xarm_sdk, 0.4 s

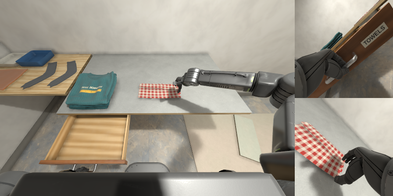R 587 -202 921, 0 0 -100, 100 1 0, 50, tips 13 8 104, 18 71 106, 3 71 105, -11 71 102, -23 73 92. L 142 339 718, 48 0 -88, -88 1 -48, 0, tips 14 -35 103, 18 -45 106, 4 -41 104, -11 -43 103, -23 -50 93. Base. Head 0 52. Camera 132 0 1400, 61 0 -79, 0 -100 0
right.set_servo_cartesian([587.1, -201.8, 920.7, 180.0, -0.1, 90.4])
right.set_gripper_position(527)
right.move_thumb(12.9, 8.0, 104.3)
right.move_index(18.0, 70.8, 105.6)
right.move_middle(3.3, 70.5, 105.3)
right.move_ring(-10.8, 70.9, 102.1)
right.move_little(-23.1, 73.1, 91.6)
left.set_servo_cartesian([142.5, 338.5, 717.9, -151.2, 0.2, -90.5])
left.set_gripper_position(0)
left.move_thumb(14.2, -35.1, 102.9)
left.move_index(17.8, -45.0, 105.8)
left.move_middle(4.1, -41.4, 103.6)
left.move_ring(-11.2, -43.4, 102.8)
left.move_little(-22.9, -49.5, 92.5)
base.move(0.0, 0.0, 0.0)
head.move(0.0, 51.9)

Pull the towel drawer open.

right.set_servo_cartesian([585.3, -201.6, 921.9, 179.9, -0.1, 90.4])
right.set_gripper_position(528)
right.move_index(17.9, 70.9, 105.6)
right.move_middle(3.4, 70.7, 105.3)
right.move_ring(-10.8, 71.1, 102.1)
right.move_little(-22.9, 72.3, 91.6)
left.set_servo_cartesian([142.6, 338.9, 720.6, -151.2, -0.1, -90.2])
left.set_gripper_position(9)
left.move_thumb(14.3, -32.0, 102.3)
left.move_index(18.3, -47.1, 106.1)
left.move_middle(4.1, -44.3, 103.3)
left.move_ring(-11.4, -45.4, 103.0)
left.move_little(-22.8, -52.1, 92.7)
base.move(-0.5, 0.0, 0.1)
